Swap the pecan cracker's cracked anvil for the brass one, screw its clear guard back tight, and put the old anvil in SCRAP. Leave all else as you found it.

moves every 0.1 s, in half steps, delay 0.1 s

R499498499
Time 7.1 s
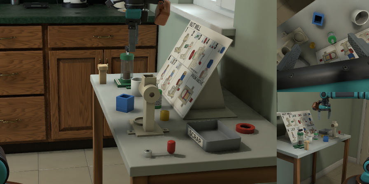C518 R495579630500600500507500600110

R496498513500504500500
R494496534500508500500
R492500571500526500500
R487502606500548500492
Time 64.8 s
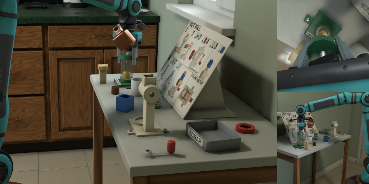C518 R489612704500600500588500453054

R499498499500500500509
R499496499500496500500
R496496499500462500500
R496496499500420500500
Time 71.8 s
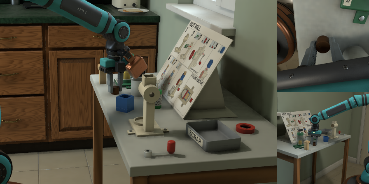C518 R479631672500600500585500552029

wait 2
R499482499
R499464499
R499444499
R497436497
R499450499
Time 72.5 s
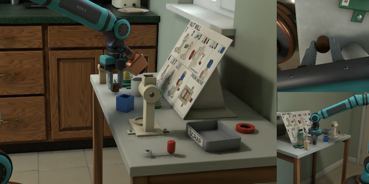C518 R479626672500600501585500552029

R499470499
hold
hold
hold
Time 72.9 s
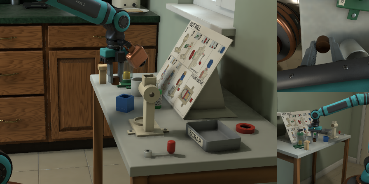C518 R479622672500600501585500552029

R500474494
R507450487500502500500
R523422463500508500500
R542410435500516500500
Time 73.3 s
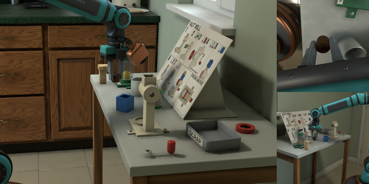C518 R480616671500600501586500551029

R564418405499524499500
R581434383499530499500
R590456370497534500500
R595472363497536500500
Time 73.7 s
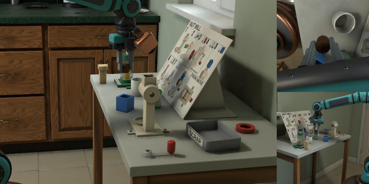C518 R490605657500600501592500540029

R598484360499536499500
R598492357499536499500
R598498357499536499500
R598500357497534500500
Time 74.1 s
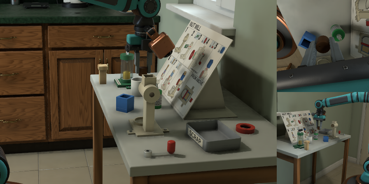C518 R506603635500600501598500521029

R598502357497532500500
R599502359499532499500
R599502359499532499500
R599502359499530499500
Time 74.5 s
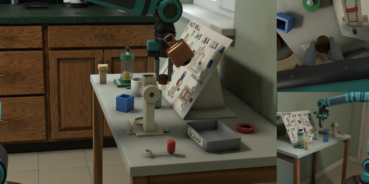C518 R524603610500600501600500500029

R598502357497528500500
R598502357497526500500
R598500357499526499500
R599502359499524499500
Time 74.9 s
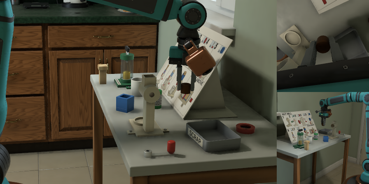C518 R541604587500600501599501485029

R595504363499522499500
R589508374499520499500
R569514400499516499500
R549520428499512499500
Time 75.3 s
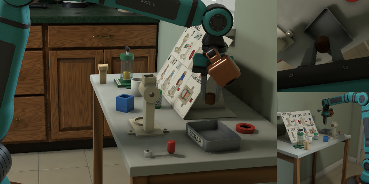C518 R555605567500600501596500474029

R527516459
R513510482
hold
hold
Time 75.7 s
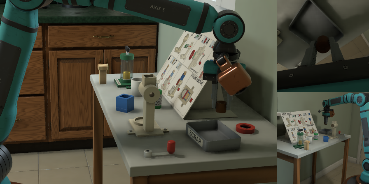C518 R559607562500600500596500471029

hold
hold
hold
R499498504
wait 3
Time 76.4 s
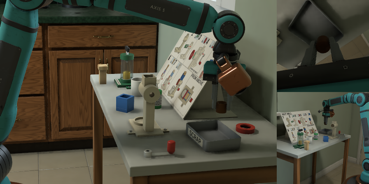C518 R559607562500600500596500471029

hold
R486508506
R475526508
R470560510
R476588507
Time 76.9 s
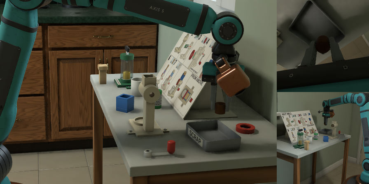C518 R557610563500600500596500471029

R487600504
R494594503
R496570501500500500500
R496548501
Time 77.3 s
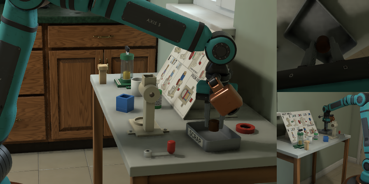C518 R555626564500600500596500471029

R497524500
R499510501
hold
hold
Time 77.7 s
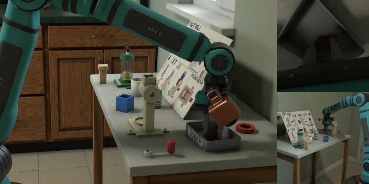C518 R555630564500600500596500471029

R499500501500500500517
R499498501
hold
hold
hold
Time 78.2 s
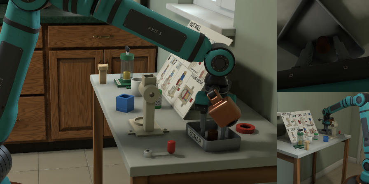C518 R555631564500600500596500471046

hold
R499478499
R499456499
R499422499
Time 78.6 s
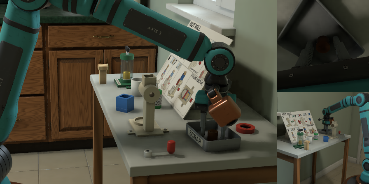C518 R555629564500600500596500471046

R497396500
R499376501
R497368500
R499380501
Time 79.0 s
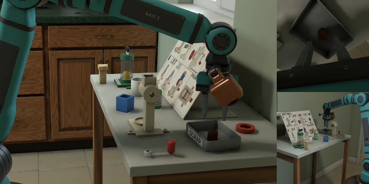C518 R555613564500600500596500471046

R497402500
R499438501
hold
hold
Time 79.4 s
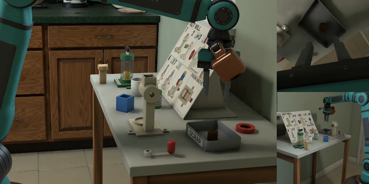C518 R555598564500600500596500471046

hold
hold
hold
hold
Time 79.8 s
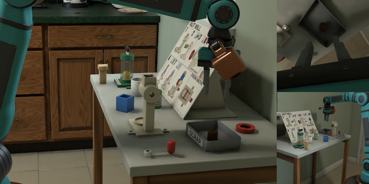C518 R555598564500600500596500471046

hold
hold
hold
hold
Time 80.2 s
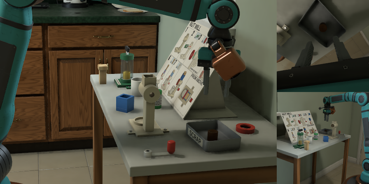C518 R555598564500600500596500471046

done
